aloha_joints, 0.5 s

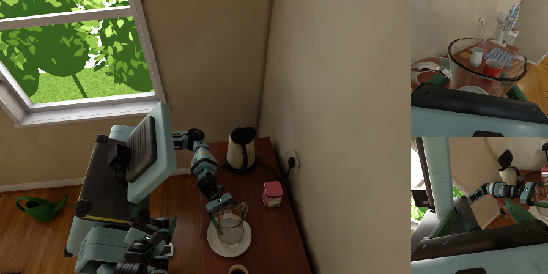R joints 84 66 12 141 -47 64 35, 266 -180 403, 22 95 -24, 85 -31 -43, 110. L joints 101 21 -78 110 -152 31 46, 517 -142 158, 43 -88 -21, -90 -44 0, 101. Torso joints 349. Camera 462 -565 1167, -2 67 -74, 99 -6 -8
[1.761, 0.362, -1.369, 1.922, -2.650, 0.540, 0.796, 0.92, 1.458, 1.145, 0.216, 2.460, -0.818, 1.114, 0.602, 1.00, 0.349]

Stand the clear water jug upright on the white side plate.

[1.758, 0.366, -1.374, 1.920, -2.647, 0.539, 0.788, 1.00, 1.458, 1.145, 0.216, 2.460, -0.819, 1.114, 0.602, 1.00, 0.349]
